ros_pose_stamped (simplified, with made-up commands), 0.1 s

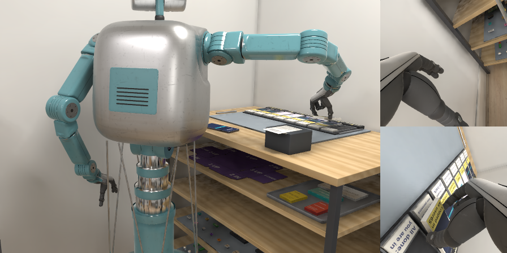R 416 -603 910, 26 -26 -93, 60 80 -6, 33, tips 15 14 124, 15 80 126, 7 44 64. L 100 270 532, 14 0 -99, -99 0 -14, 96, tips 15 12 123, 21 -106 124, 4 -106 125. Base. Camera -1183 -568 1200, 92 32 -22, 33 -94 1
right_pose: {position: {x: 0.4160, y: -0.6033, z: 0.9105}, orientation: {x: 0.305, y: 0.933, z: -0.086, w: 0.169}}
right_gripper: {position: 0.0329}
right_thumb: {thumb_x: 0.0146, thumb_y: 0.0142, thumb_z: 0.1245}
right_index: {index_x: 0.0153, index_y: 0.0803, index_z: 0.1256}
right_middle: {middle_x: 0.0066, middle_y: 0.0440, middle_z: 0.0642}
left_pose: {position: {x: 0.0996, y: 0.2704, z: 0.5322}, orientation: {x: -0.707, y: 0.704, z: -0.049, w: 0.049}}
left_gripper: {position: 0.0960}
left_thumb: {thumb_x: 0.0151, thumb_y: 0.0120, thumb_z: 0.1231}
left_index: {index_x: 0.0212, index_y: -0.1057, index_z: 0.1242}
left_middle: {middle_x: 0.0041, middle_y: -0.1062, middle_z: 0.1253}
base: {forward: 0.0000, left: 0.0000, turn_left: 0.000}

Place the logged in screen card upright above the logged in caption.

right_pose: {position: {x: 0.4184, y: -0.6483, z: 0.9026}, orientation: {x: 0.308, y: 0.932, z: -0.092, w: 0.165}}
right_gripper: {position: 0.0181}
right_thumb: {thumb_x: 0.0159, thumb_y: 0.0248, thumb_z: 0.1234}
right_index: {index_x: 0.0161, index_y: 0.0708, index_z: 0.1248}
right_middle: {middle_x: 0.0066, middle_y: 0.0445, middle_z: 0.0629}
left_middle: {middle_x: 0.0041, middle_y: -0.1061, middle_z: 0.1253}
base: {forward: -0.0001, left: 0.0000, turn_left: 0.000}
